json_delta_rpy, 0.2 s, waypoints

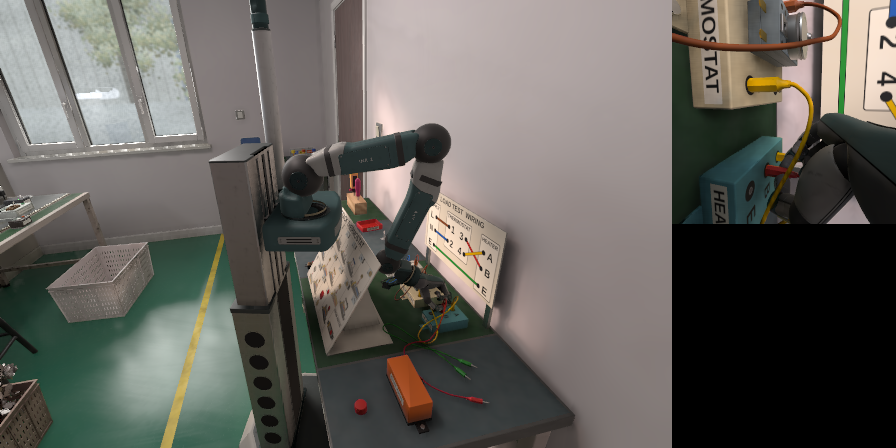R 473 -32 846, 46 -50 -73, 78 62 7, 0, tips 16 36 106, 19 56 108, 7 45 63. Base. Camera 234 -839 1491, -10 91 -40, 100 9 -4

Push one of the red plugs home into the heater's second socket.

{"arm": {"position": {"x": -0.2, "y": 0.4, "z": -0.2}, "rotation": {"roll": -0.1, "pitch": 0.0, "yaw": -0.1}, "grip": 0.05, "thumb": {"thumb_x": 1.0, "thumb_y": -6.0, "thumb_z": 1.0}, "index": {"index_x": -1.0, "index_y": 8.6, "index_z": -0.5}, "middle": {"middle_x": 0.0, "middle_y": -1.6, "middle_z": 7.2}}, "base": {"forward": -0.1, "left": 0.0, "turn_left": 0.0}}
